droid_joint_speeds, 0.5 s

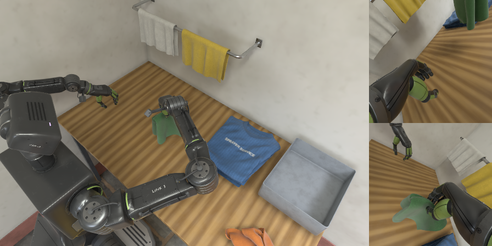R joints 104 34 -96 97 100 -45 1, 516 -8 1083, 9 11 -99, 47 87 14, 11, tips 13 38 123, 22 64 125, 4 64 125, -13 61 122, -27 61 109. L joints 30 88 -37 120 79 -41 10, 440 333 975, 13 -7 -99, -90 41 -14, 39, tips 15 -20 124, 21 -74 125, 4 -74 125, -12 -74 122, -28 -76 109. Torso joints 432. Base. Camera 4 -580 1924, 48 43 -76, 66 -75 0

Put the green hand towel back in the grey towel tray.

[0.18, 0.38, -0.17, 0.35, -0.59, 0.13, 0.89, 1.00, 0.000, 0.000, 0.000, 0.000, 0.000, 0.000, 0.000, 0.000, 0.000, 0.000, 0.000, 0.000, 0.000, 0.000, 0.000, 0.00, 0.00, 0.00, 0.00, 0.00, 0.00, 0.00, 0.59, 0.000, 0.000, 0.000, 0.000, 0.000, 0.000, 0.000, 0.000, 0.000, 0.000, 0.000, 0.000, 0.000, 0.000, 0.000, 0.001, 0.000, 0.000, 0.000]
